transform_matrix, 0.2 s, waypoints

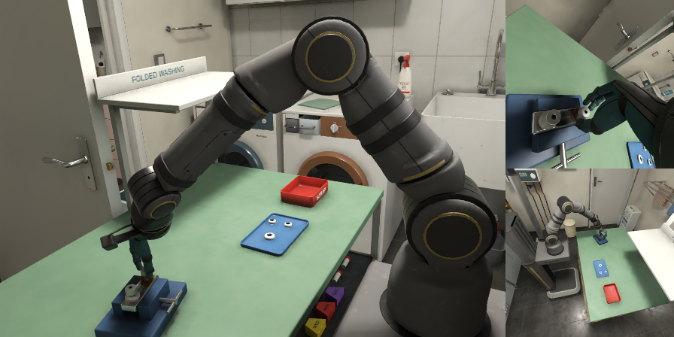R 536 101 82, -2 1 -100, 86 -51 -2, 26, tips 13 20 104, 20 59 106, 5 59 105. Base. Camera 35 534 512, 48 -80 -36, -87 -49 -6
matrix: 0.507 0.862 -0.015 0.536 0.862 -0.507 0.011 0.101 0.002 -0.019 -1.000 0.082; gripper: 0.026; thumb: 0.013 0.020 0.104; index: 0.020 0.059 0.106; middle: 0.005 0.059 0.105
base: 0.000 0.000 0.000

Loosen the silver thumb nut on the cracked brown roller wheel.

matrix: 0.933 0.359 -0.001 0.536 0.359 -0.933 -0.005 0.101 -0.003 0.004 -1.000 0.084; gripper: 0.027; thumb: 0.013 0.019 0.104; middle: 0.006 0.059 0.105
base: 0.000 0.000 0.001
